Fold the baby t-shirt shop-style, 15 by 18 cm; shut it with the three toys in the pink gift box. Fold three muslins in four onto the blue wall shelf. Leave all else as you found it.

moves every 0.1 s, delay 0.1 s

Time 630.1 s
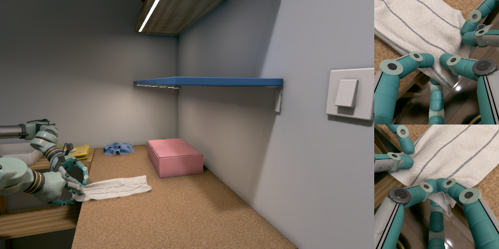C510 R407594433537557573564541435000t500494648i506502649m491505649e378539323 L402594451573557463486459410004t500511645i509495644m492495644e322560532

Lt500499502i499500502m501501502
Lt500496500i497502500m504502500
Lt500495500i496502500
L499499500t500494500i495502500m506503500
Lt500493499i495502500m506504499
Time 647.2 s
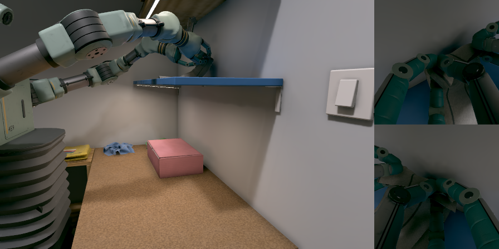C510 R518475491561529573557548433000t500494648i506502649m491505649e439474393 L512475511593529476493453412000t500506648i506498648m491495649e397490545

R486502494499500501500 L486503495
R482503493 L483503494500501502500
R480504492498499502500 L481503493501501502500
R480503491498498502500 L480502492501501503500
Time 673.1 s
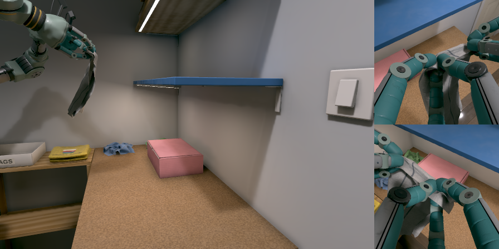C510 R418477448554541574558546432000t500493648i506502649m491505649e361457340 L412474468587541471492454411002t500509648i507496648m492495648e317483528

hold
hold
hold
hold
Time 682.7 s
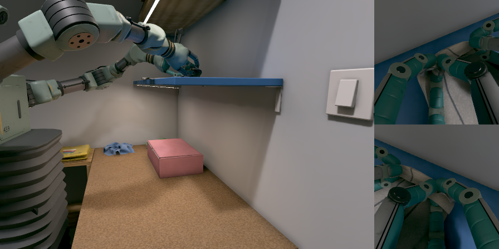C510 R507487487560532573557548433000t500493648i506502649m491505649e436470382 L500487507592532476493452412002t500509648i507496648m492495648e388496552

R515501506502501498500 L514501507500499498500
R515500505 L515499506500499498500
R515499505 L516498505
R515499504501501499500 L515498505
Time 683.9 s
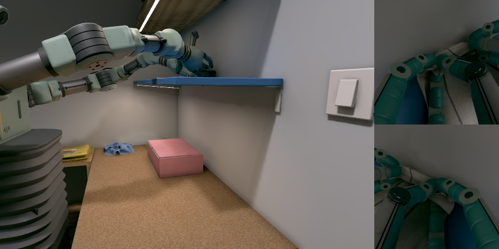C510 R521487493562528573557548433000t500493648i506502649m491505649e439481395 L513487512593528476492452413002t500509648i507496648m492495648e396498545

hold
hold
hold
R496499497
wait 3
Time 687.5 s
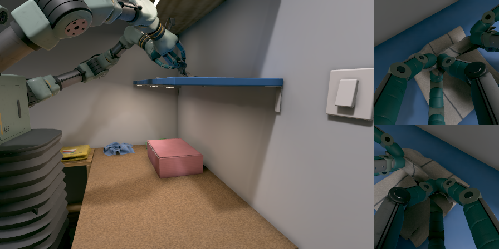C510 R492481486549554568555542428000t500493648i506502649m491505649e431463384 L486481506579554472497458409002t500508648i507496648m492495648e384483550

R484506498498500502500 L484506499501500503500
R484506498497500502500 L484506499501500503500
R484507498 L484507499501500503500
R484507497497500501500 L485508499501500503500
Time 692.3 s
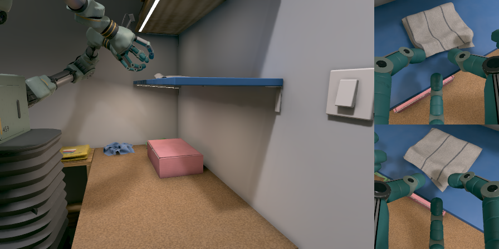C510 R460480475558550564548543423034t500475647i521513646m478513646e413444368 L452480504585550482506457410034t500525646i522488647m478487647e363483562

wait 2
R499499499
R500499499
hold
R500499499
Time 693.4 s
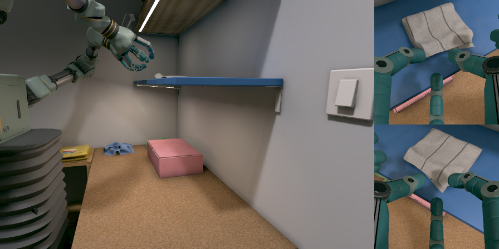C510 R460480475558550564548543423034t500475647i521513646m478513646e413444368 L452480504585550482506457410034t500525646i522488647m478487647e363483562

B483486537
B477480550
B475478555
B477480550
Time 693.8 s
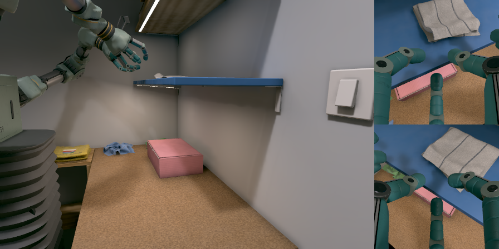C510 R451480481551550570555543428034t500475647i521513646m478513646e413444369 L439480509586550490515456411034t500525646i522488647m478487647e345483558

B484486537
B492493519
hold
hold
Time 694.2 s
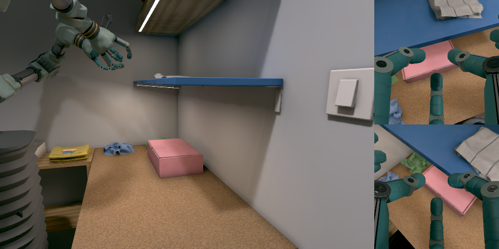C510 R438480484543550575563543435034t500475647i521513646m478513646e414444371 L423480511587550500525457413034t500525646i522488647m478487647e325484550

R498498500
hold
hold
hold
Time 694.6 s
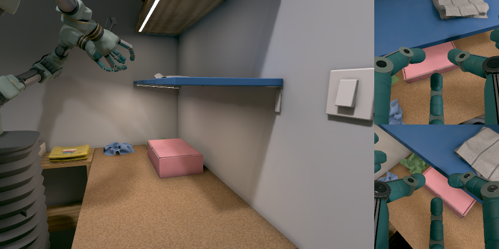C510 R438480486543550575562543435034t500475647i521513646m478513646e414444370 L424480512586550499525457413034t500525646i522488647m478487647e324483550

hold
hold
hold
hold
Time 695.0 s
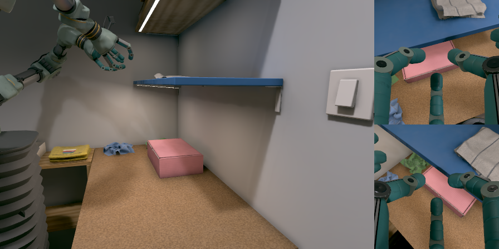C510 R438480485543550575562543435034t500475647i521513646m478513646e414444371 L424480512586550500525457413034t500525646i522488647m478487647e325483550

hold
R498499497500501501500 L498499497501500501500
R498501497500502503500 L498500498501501502500
R496503496501505507500 L498502499502502505500
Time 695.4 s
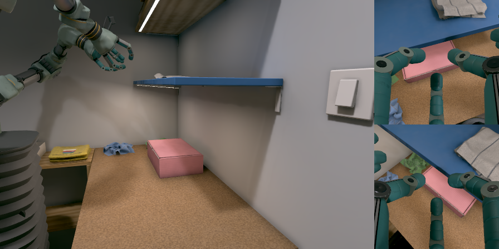C510 R438480485544550575562543435034t500475647i521513646m478513646e414444371 L424480512586550500525457413034t500525646i522488647m478487647e324483550

R495505495501507510500 L497504500503504507500
R493507493501510512500 L496507499504505510500
R492509492502511514500 L495509499504505511500
R491511492502512515500 L495509500504505511500
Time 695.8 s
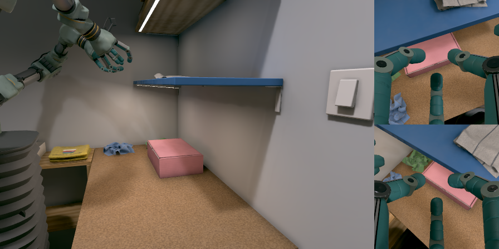C510 R437482484544554572551551430034t500475647i521513646m478513646e413443371 L423482512582558498524462411034t500525646i522488647m478487647e325482550

R493512492502512515500 L495510502504506510500
R494512493501513515500 L495511503504506510500
R494512493501513515500 L496513504504506510500
R494513494501513514500 L496513503505506510500
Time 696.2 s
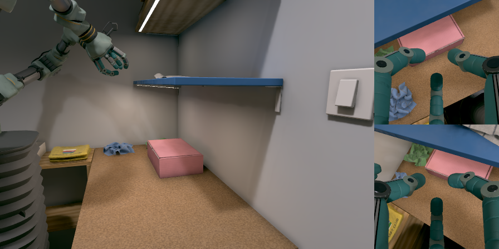C510 R434487481543561566528560425034t500475647i521513646m478513646e413443372 L421487513573569495522470407034t500525646i522488647m478487647e326480549

R495514493502513514500 L497514504505506509500
R497515493502514514500 L497514504505506509500
R498515494502514514500 L498515505504507509500
R498516494501514514500 L498516506505507508500
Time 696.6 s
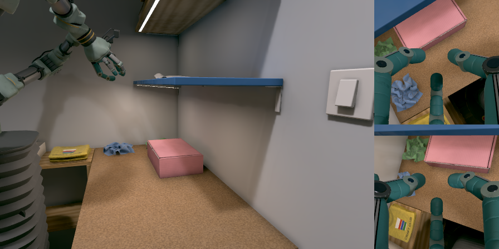C510 R432494479542569559499565424034t500475647i521513646m478513646e414444375 L419494515562579494517480404034t500525646i522488647m478487647e328479548

R499517494501514514500 L498518508505506508500
R499518494501514514500 L498520509506506508500
R500519494500514514500 L498521510506506508500
R500521493500515514500e505506509 L498522512507506508500
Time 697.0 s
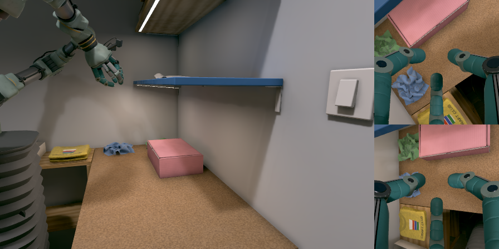C510 R432501477539576552473564428034t500475647i521513646m478513646e416446377 L418502519552585495510488401034t500525646i522488647m478487647e329480548

R500522493500515513500t500499500i501500500m499500500 L498523513507506508500
R499523493500515513500 L498524514508506508500
R499523494500515513500 L498525515508506508500
R500524494499516513500 L498525515508506507500
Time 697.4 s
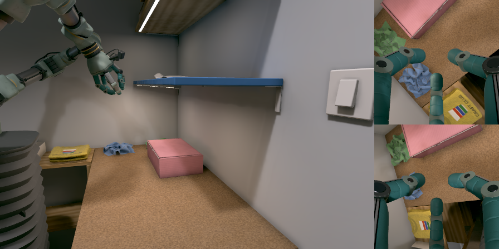C510 R432509475535582546451558434035t500474647i522513646m478513646e417447379 L418510524544590498504496400034t500525646i522488647m478487647e330481548

R500524494499516513500 L498526515507507508500t500501500i501500500m499500500
R500524495499516513500 L498527516507507508500
R500525495500516512500t500499500i501501500m499501500 L498527515507507507500
R500525495500517512500 L498526514506506507500
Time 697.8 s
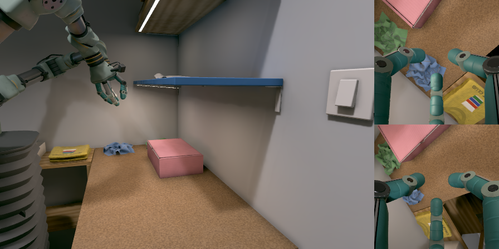C510 R432519473529588538429547447036t500474647i522513646m478513646e420451382 L417521531534594504495506400035t500525646i522488647m478487647e332483549

R500525496499517511500 L498526514505506507500
R500525497499517511500 L499526513504507507500
R499525498500517510500 L500526512504507506500
R500524498500518509500 L500525510503507506500
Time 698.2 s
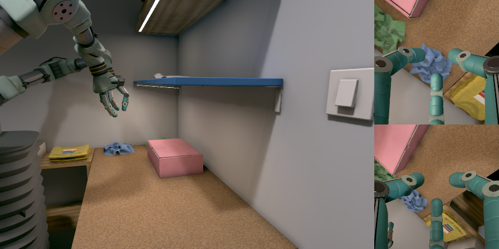C510 R432529472523592531413534464038t500473647i523514646m477513646e424456386 L416532537526596508485512402035t500526647i522487647m477487647e333486549

R500523499500518509500 L500524509502507506500
R501524499500518509500 L500524509502507506500
R502524499500518509500 L500524509502507506500
R503525499500518508500e507514513 L501524509502507505500
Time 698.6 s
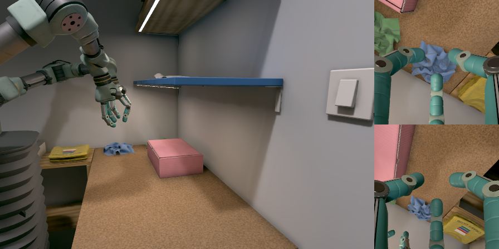C510 R432540472518595526403521489038t500473647i523514646m477514646e428462390 L416543542518598509474513404035t500526647i522487647m477487647e337490550

R503524500500519508500t500499500i501500500 L501524508501508505500
R504524500500519507500 L501524508501508505500
R504525500500519507500 L501525507501507506500
R505525500499519507500 L502524507501507505500
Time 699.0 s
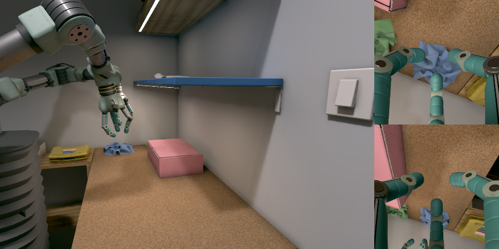C510 R433549472514596522401512511038t500473647i524514646m477514646e429466394 L417552545513599508464512407035t500526647i522487647m477487647e339493550

R506525500500519507500 L502524507500507505500
R506525500500519507500 L502524507500507504500
R506525500500519506500m499500500 L502524507500507504500
R505523500499518506500 L502522505500507504500
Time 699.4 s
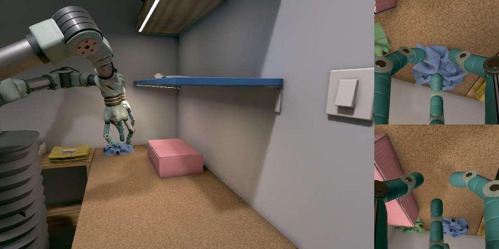C510 R436559473510598518407503536039t500472647i524514646m477514646e432473397 L418562548506599508455510411035t500526647i522487647m477487647e343497549

R504519500500516505500 L502519505500506503500
R503514500500512503500 L501514503500504502500
R502509499500507502500 L501508501500502501500
R501503499500503501500 L500502499501501501500
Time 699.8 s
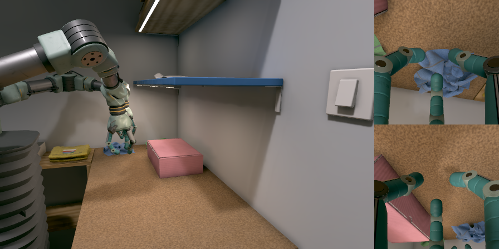C510 R438568473507598516416497555039t500472647i524514646m476514646e434479400 L419570551503600507448507415035t500526647i522487647m477487647e347500549

hold
hold
hold
hold
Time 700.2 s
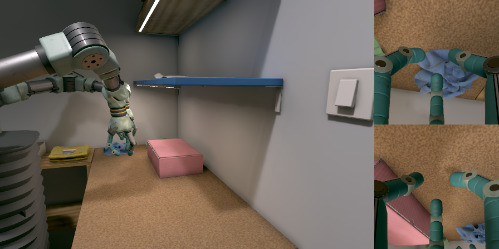C510 R438569473507599515418497557039t500472647i524514646m476514646e435480400 L419571551502600508447508416035t500526647i522487647m477487647e347501548

R499499493 L501503503498500499500
R499499486 L504507508496500498500
R499499477 L507513514493500498500
R498498472 L508517516492500497500
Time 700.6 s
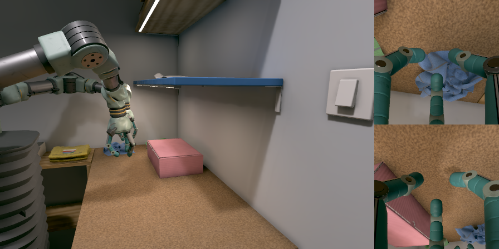C510 R438569470507599515418497557039t500472647i524514646m476514646e435479398 L420573553503600504447505415035t500526647i522487647m477487647e348502548

R498498468 L508521517491500497500
R498499468 L508523516492500497500
R498500468 L507525514492500498500
R498501470 L506525512493501498500
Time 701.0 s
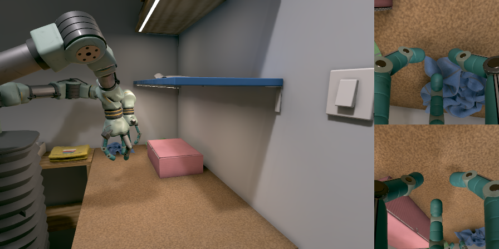C510 R437569458507599516418497557039t500472647i524514646m476514646e437476386 L424583560506599491447496415035t500526647i522487647m477487647e352512547

R498502475 L503522509494501498500
R498502481 L502516505496500498500
R498501488 L500508502
hold
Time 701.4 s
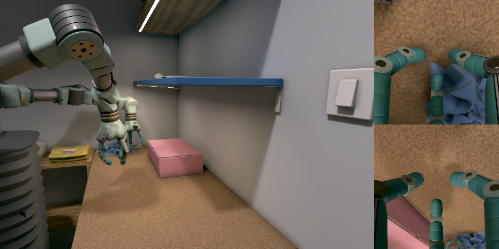C510 R437570451507599516418497557039t500472647i524514646m476514646e438475381 L425590563508598485447491416035t500526647i522487647m477487647e355517546

R499499498
L499498499
hold
hold
hold
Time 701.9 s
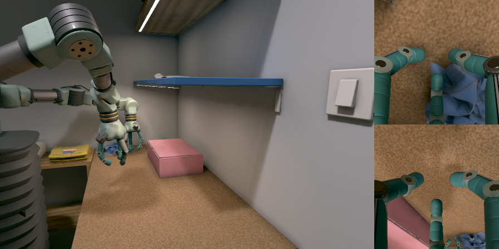C510 R437570450507599515418497557039t500472647i524514646m476514646e438475380 L425591563508598485447492416035t500526647i522487647m477487647e356518545

hold
L499500498
L499502498
L499504498
L500504498
L499503498
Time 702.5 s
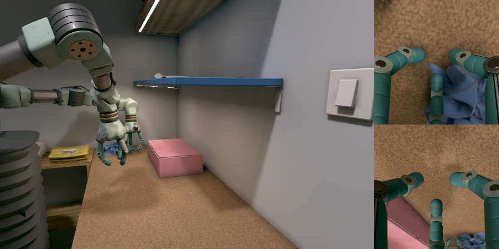C510 R437570450507599515418497557039t500472647i524514646m476514646e438475380 L425592563508598485447492416035t500526647i522487647m477487647e356519545

L499503498
L499503498
L499504498
hold
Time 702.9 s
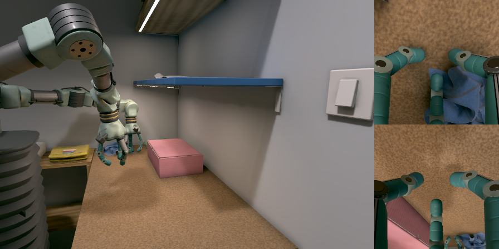C510 R437570450507599515418497557039t500472647i524514646m476514646e438475380 L425594563508598485447492416035t500526647i522487647m477487647e356520545

L499498498
Lm500499501
hold
Lm500499501
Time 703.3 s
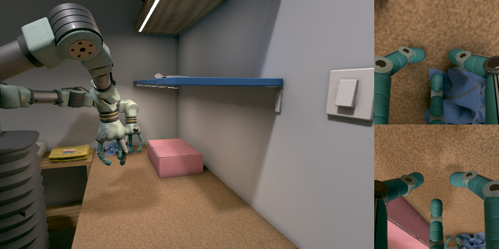C510 R437570450507599515418497557039t500472647i524514646m476514646e438475380 L425594563508599485447492416035t500526647i522487647m478488646e357520545

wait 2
L499498497
L500499495m500499500
L501499491m500499500
L503499485500499500500
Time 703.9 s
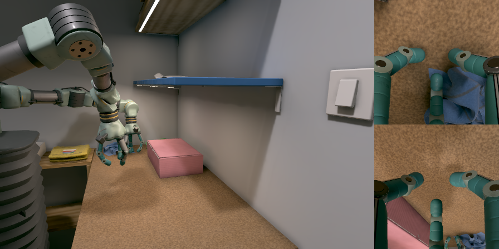C510 R437570450507599515418497557039t500472647i524514646m476514646e438475380 L425594563508599485447492416036t500526647i522487647m478487647e356520545

L504498480
L506497476499498500500
L506497474
L506497473500498500500
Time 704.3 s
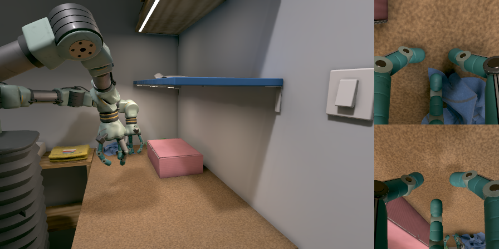C510 R437570450507599515418497557039t500472647i524514646m476514646e438475380 L427594557508598485448491415036t500526647i522487647m478486647e356519545

L506498473m500501500
L506499473500499500500
L506500473499499500500
L506501473499498501500
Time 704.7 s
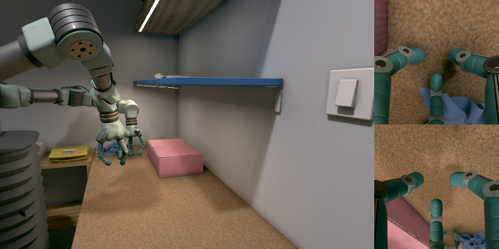C510 R437570450507599515418497557039t500472647i524514646m476514646e438475380 L430594547509598485449491414036t500526647i522487647m478487647e356518545

L506501473
L505500472500499500500
L505500472500499500500
L505498473500498500500
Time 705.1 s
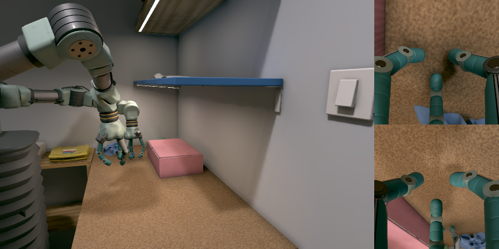C510 R437570450507599515418497557039t500472647i524514646m476514646e438475380 L432594537508598485451491413036t500526647i522487647m478487647e358519544

L506497473
L506497473
L506497473500499500500
L505498473
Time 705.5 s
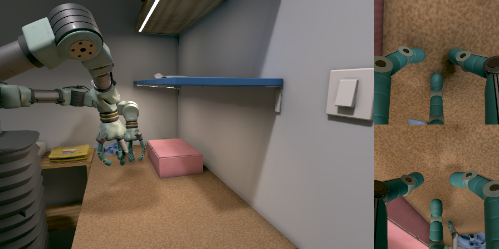C510 R437570450507599515418497557039t500472647i524514646m476514646e438475380 L435594527508599485453491412036t500526647i522487647m478487647e361518542

L505499474499498500500
L505500474
L506501473
L506501473500499500500
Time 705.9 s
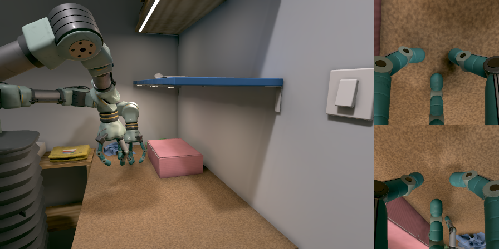C510 R437570450507599515418497557039t500472647i524514646m476514646e438475380 L437594517508598484455490411035t500526647i522487647m478487647e364519540

L505501472
L505499473500499501500
L504498474500499501500
L504498477500499500500
